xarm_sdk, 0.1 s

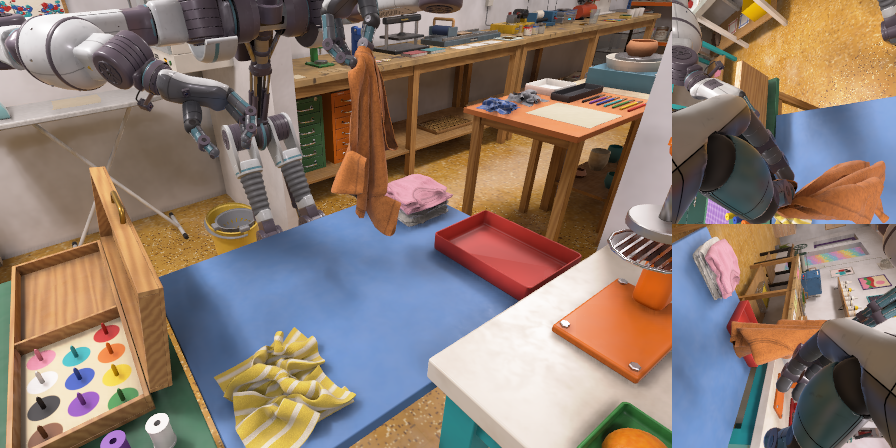R 652 -380 317, 74 0 -68, 12 98 14, 44, tips 21 26 153, 30 90 155, 6 91 155. L 744 -135 450, 42 -11 -90, 74 61 27, 0, tips 20 -52 151, 27 -68 153, 5 -66 152. Base. Camera 1412 -621 585, -73 46 -51, 55 83 -5
right.set_servo_cartesian([652.2, -380.3, 316.6, 168.4, 46.4, 164.3])
right.set_gripper_position(311)
right.move_thumb(21.1, 26.3, 153.0)
right.move_index(30.3, 89.9, 154.7)
right.move_middle(5.7, 90.5, 154.7)
left.set_servo_cartesian([744.4, -134.7, 450.3, 163.4, 20.0, 123.8])
left.set_gripper_position(0)
left.move_thumb(20.4, -52.1, 150.7)
left.move_index(27.0, -68.5, 153.1)
left.move_middle(5.5, -66.0, 152.2)
base.move(0.0, 0.0, 0.0)

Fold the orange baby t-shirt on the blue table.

right.set_servo_cartesian([652.4, -380.7, 316.6, 168.3, 46.4, 164.3])
right.set_gripper_position(309)
right.move_thumb(21.3, 26.4, 153.0)
right.move_index(30.2, 89.5, 154.6)
right.move_middle(5.7, 90.6, 154.6)
left.set_servo_cartesian([745.4, -133.4, 447.2, 161.1, 17.2, 117.6])
left.move_thumb(26.1, -79.1, 137.7)
left.move_index(28.7, -48.5, 144.2)
left.move_middle(6.7, -58.8, 148.4)
